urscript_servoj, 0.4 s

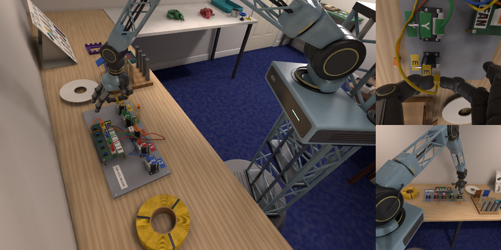R joints 9 61 -7 86 6 26 -44, 815 -207 81, 11 -9 -99, 89 45 6, 5, tips 0 -19 158, 30 98 175, 0 10 160, -30 98 175. Torso joints 666. Base. Camera 601 589 762, -14 -68 -72, -99 7 12
servoj([0.1655, 1.0591, -0.1240, 1.5005, 0.1033, 0.4585, -0.7745])
rq_move(246)
set_thumb([0.000, -0.019, 0.158])
set_index([0.030, 0.098, 0.175])
set_middle([0.000, 0.010, 0.160])
set_ring([-0.030, 0.098, 0.175])
set_torso([0.666])
set_base([0.000, 0.000, 0.0000])

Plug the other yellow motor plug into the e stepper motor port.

servoj([0.1641, 1.0629, -0.1252, 1.4998, 0.1029, 0.4532, -0.7730])
rq_move(255)
set_thumb([0.000, -0.002, 0.148])
set_index([0.030, 0.095, 0.177])
set_middle([0.000, -0.014, 0.144])
set_ring([-0.030, 0.095, 0.176])
set_base([0.000, 0.000, -0.0003])
